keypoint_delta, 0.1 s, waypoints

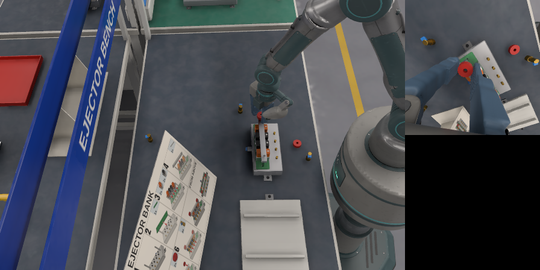R 151 1119 814, 1 100 1, 63 0 -78, 28. Base. Camera 1227, -5 83 56, 100 6 0

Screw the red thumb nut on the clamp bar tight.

R491500496529500501468500500 B500500500
